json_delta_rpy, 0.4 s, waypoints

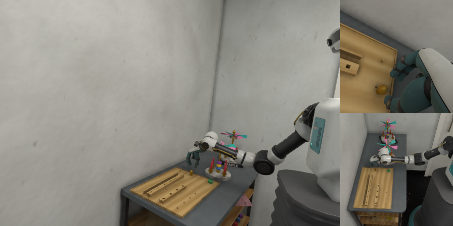R 551 -461 82, 0 1 -100, 87 -50 -1, 34, tips 15 23 124, 24 71 125, 6 72 125, -10 40 66, -21 40 59. Base. Camera 319 748 545, 32 -94 -12, -94 -34 9

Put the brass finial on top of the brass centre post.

{"arm": {"position": {"x": 2.1, "y": -1.8, "z": -38.6}, "rotation": {"roll": -0.2, "pitch": -0.2, "yaw": -1.5}, "index": {"index_x": 0.0, "index_y": -1.0, "index_z": 0.0}, "middle": {"middle_x": 0.0, "middle_y": 0.4, "middle_z": 0.1}, "ring": {"ring_x": -0.1, "ring_y": -0.1, "ring_z": 0.0}, "little": {"little_x": 0.3, "little_y": 0.0, "little_z": 0.1}}}
